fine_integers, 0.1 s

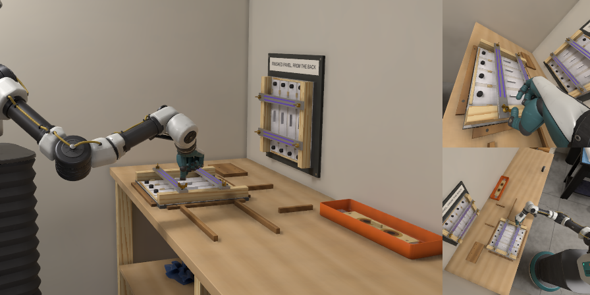R 513 -421 87, 10 14 -99, 74 65 17, 9, tips 17 30 106, 18 64 108, 6 44 74, -10 40 66, -22 40 58. Base. Camera -531 -1853 509, 63 76 -18, 77 -64 1
51283,-42120,8696,12775,28229,2601,884,1722,3008,10649,1782,6423,10778,648,4361,7403,-971,4022,6554,-2180,3984,5840,0,0,0

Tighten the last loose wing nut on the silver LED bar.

51926,-42051,9459,12592,27807,4663,910,1712,3016,10647,1738,6343,10795,647,4349,7353,-973,4057,6555,-2168,3986,5855,2,-4,0
